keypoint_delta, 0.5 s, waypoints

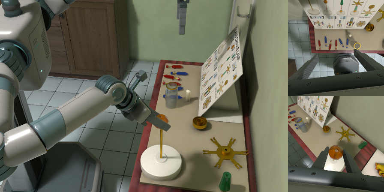R 40 754 796, 56 77 31, 49 0 -87, 50. L 142 646 1284, 0 100 0, -2 0 -100, 128. Camera 988, -1 63 78, 100 2 0

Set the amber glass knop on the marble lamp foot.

R499607501503499495499499503 L500500500499499500499500500
